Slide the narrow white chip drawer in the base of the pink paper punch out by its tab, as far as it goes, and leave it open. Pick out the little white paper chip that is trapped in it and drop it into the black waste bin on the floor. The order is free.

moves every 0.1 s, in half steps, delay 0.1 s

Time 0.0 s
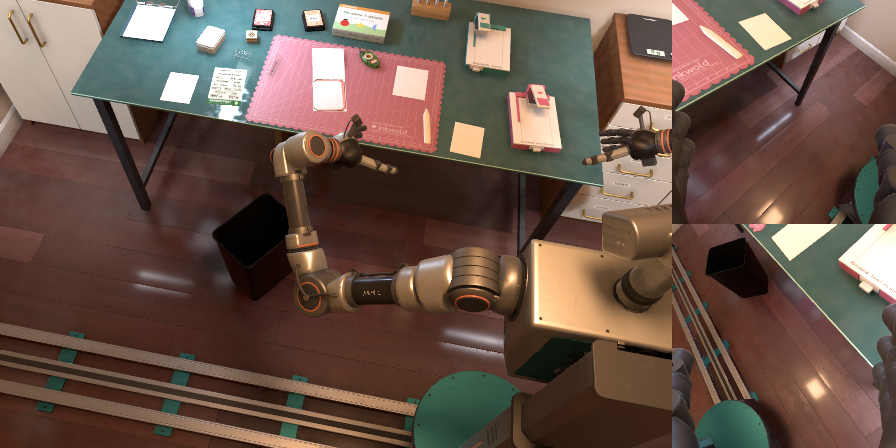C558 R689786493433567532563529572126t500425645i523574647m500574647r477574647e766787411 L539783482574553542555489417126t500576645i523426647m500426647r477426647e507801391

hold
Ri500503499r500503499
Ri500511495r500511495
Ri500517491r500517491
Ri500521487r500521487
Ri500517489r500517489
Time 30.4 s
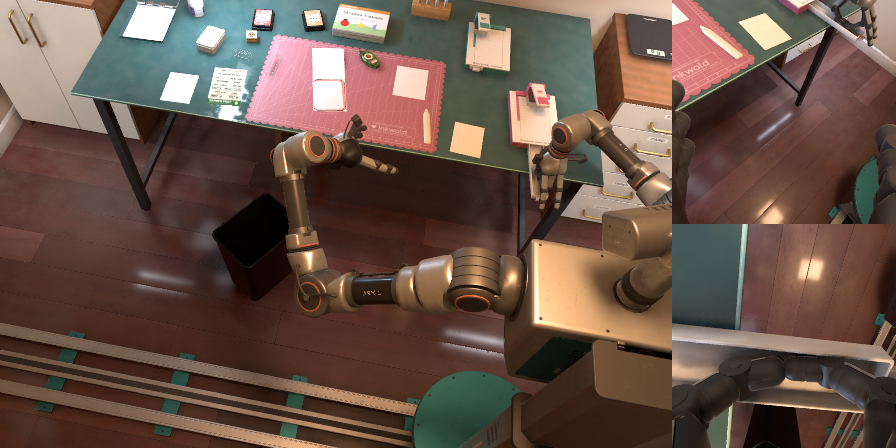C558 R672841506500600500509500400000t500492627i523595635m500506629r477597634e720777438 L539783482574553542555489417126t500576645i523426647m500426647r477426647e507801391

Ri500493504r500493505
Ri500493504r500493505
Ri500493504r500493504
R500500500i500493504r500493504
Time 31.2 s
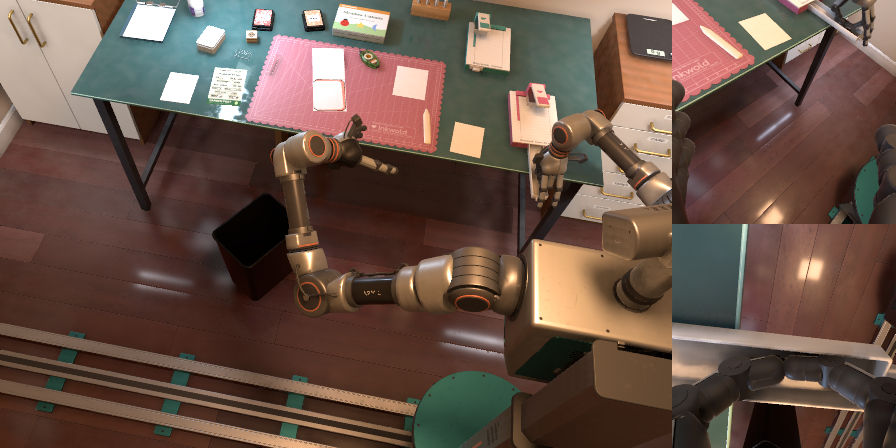C558 R672840506500600500509500400000t500492628i523584642m500507630r477585642e720777438 L539783482574553542555489417126t500576645i523426647m500426647r477426647e507801391

R500490500t500501499i500505497r500504497
R500488500i500504498r500504498
R497486501r500503498
R497484501i500502499
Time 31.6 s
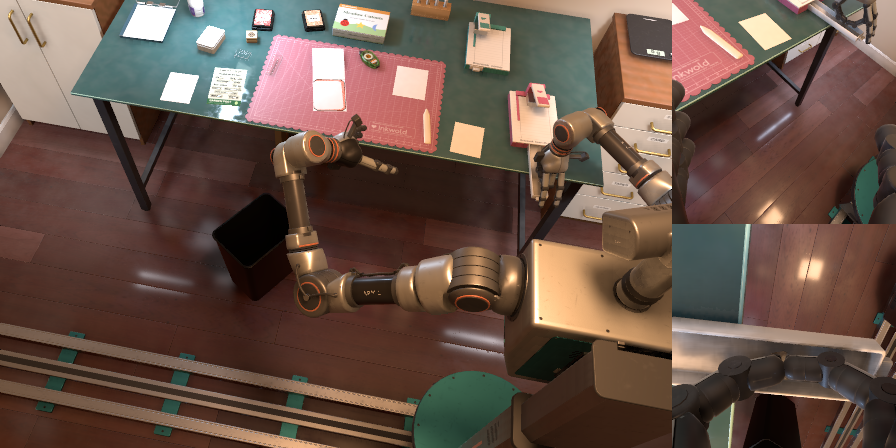C558 R672838506500600500509500400000t500492628i523590639m500507630r477590639e721776439 L539783482574553542555489417126t500576645i523426647m500426647r477426647e507801391

R497484501t500501500
R497484501
R496484500
R496484500
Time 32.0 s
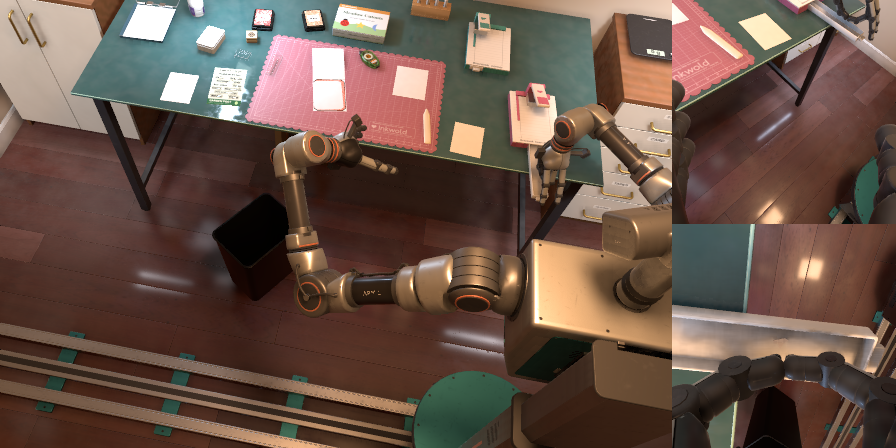C558 R671834506500600500509500400000t500492628i523590639m500507630r477590638e721774439 L539783482574553542555489417126t500576645i523426647m500426647r477426647e507801391

R497486501
R497490501
R497494501
R500496500
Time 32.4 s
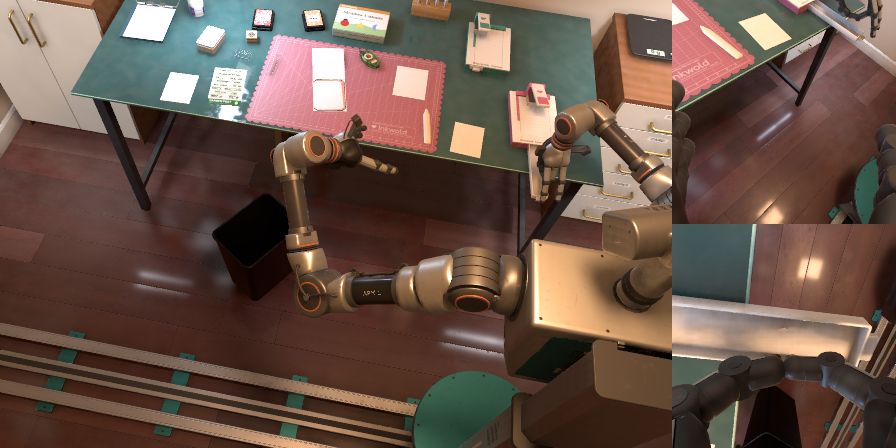C558 R670832506500600500509500400000t500492628i523590639m500507630r477590638e720773440 L539783482574553542555489417126t500576645i523426647m500426647r477426647e507801391

R500498500
hold
hold
R504510500500502500500
R508520502500504500500t500499500i500503498m500500499r500503498
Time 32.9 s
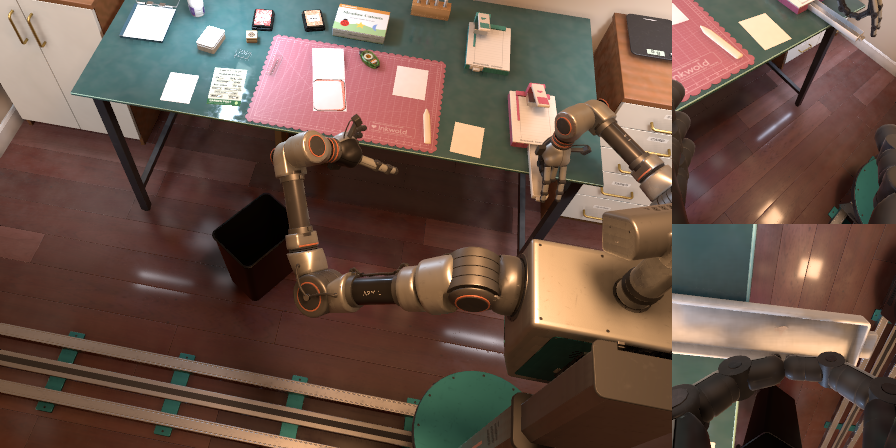C558 R670832506500600500509500400000t500492628i523590639m500507630r477590638e721773440 L539783482574553542555489417126t500576645i523426647m500426647r477426647e507801391

R511524501500508500500t500495500i500508494m500505500r500508495
R509524500500508500500t500491501i500511492m500509501r500511492
R506520501t500491500i500510492m500509501r500509493
R503516499500502500500
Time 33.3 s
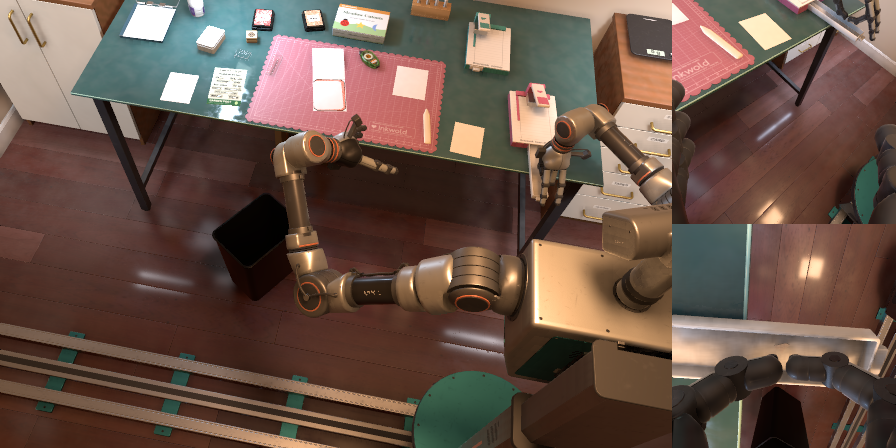C558 R672837506500600500504500400008t500487629i523599632m500512630r477599632e721775439 L539783482574553542555489417126t500576645i523426647m500426647r477426647e507801391

R500516500r500503497
R500514500t500498500i500503497
R500512500
R500512500r500503497
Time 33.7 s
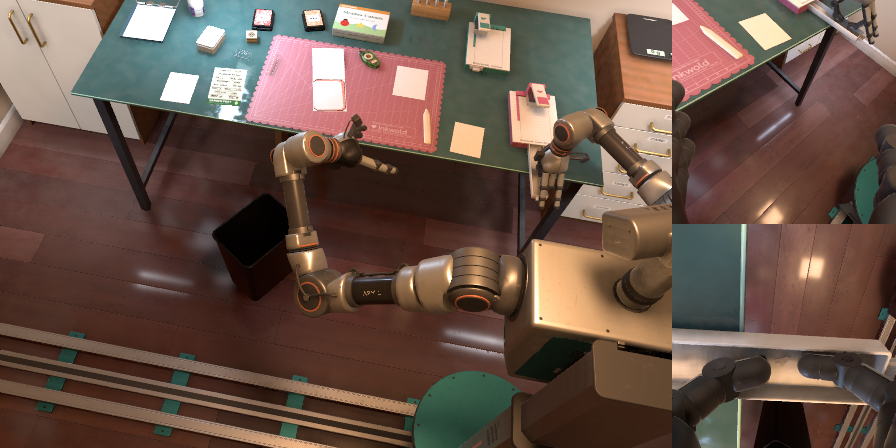C558 R672840506500600500503500400017t500482628i523600632m500516631r477600631e720776439 L539783482574553542555489417126t500576645i523426647m500426647r477426647e507801391

R501508498
R500504496
R501502494t500500501
R501502494m500501501
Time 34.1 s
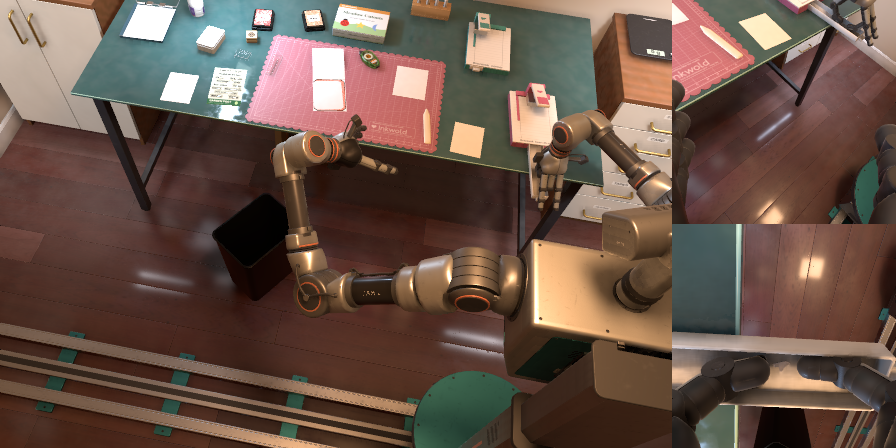C558 R672841506500600500503500400016t500482628i523601631m500516630r477600632e721777438 L539783482574553542555489417126t500576645i523426647m500426647r477426647e507801391

hold
hold
hold
R502504497m500502502
hold
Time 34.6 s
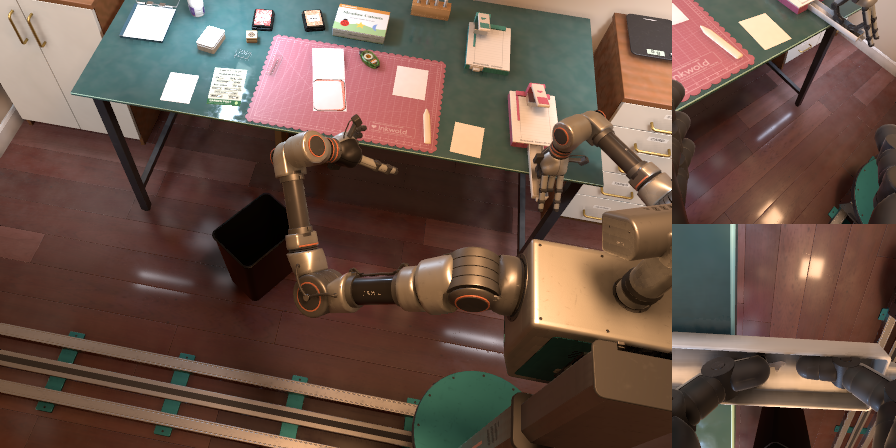C558 R672841505500600500503500400016t500482629i523601631m500515630r477600632e721777438 L539783482574553542555489417126t500576645i523426647m500426647r477426647e507801391

R502504497t500500501m500503502
hold
hold
Rm500504502
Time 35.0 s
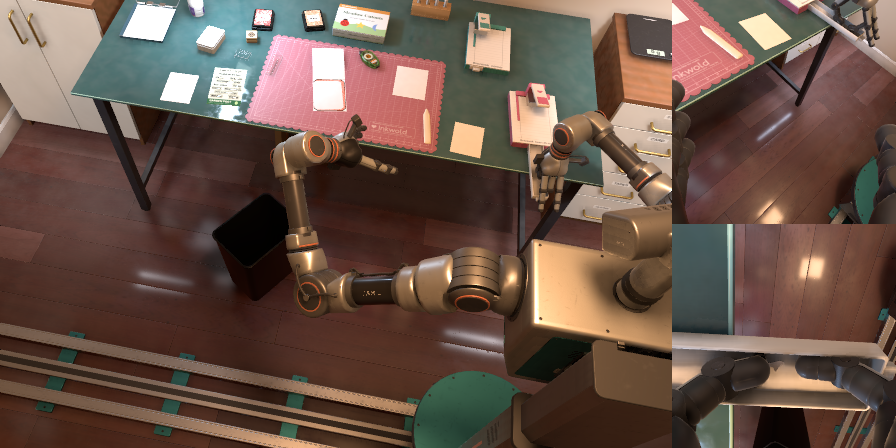C558 R672841505500600500503500400016t500482629i523601631m500515630r477600632e722777438 L539783482574553542555489417126t500576645i523426647m500426647r477426647e507801391

Rt500505501i500502498m500496501r500503497
Rt500505500
Rt500505500m500495500
Rt500504500m500495500
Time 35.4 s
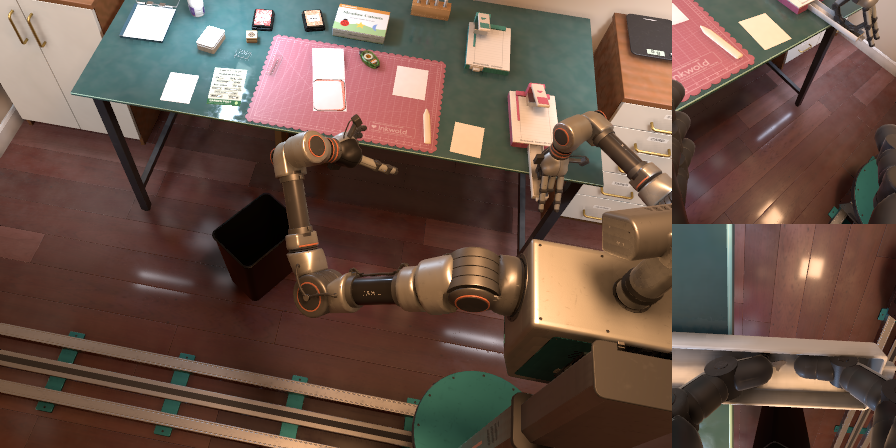C558 R672841505500600500503500400010t500485629i523600631m500512631r477600632e722778438 L539783482574553542555489417126t500576645i523426647m500426647r477426647e507801391

Rt500503500m500495500r500503497
Rt500503500m500495500
Rt500503500m500495500
Rt500504500
